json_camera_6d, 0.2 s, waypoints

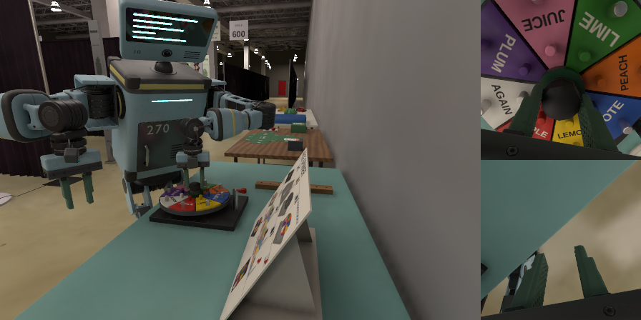R -394 100 634, 0 96 26, -68 20 -71, 32. L -164 91 932, 1 97 26, 100 -3 9, 40. Base. Camera 433, 0 -96 -27
{"right": {"position": [-0.394, 0.100, 0.634], "rotation": [0.735, 0.176, -0.655, -0.678, 0.197, -0.708], "gripper": 0.032}, "left": {"position": [-0.164, 0.091, 0.932], "rotation": [-0.099, -0.259, 0.961, 0.995, -0.031, 0.094], "gripper": 0.040}, "base": [0.000, 0.000, 0.000]}

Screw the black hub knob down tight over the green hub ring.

{"right": {"position": [-0.394, 0.100, 0.634], "rotation": [0.735, 0.176, -0.655, -0.678, 0.197, -0.708], "gripper": 0.032}, "left": {"position": [-0.164, 0.091, 0.932], "rotation": [0.356, -0.244, 0.902, 0.935, 0.091, -0.344], "gripper": 0.030}, "base": [0.000, 0.000, 0.000]}
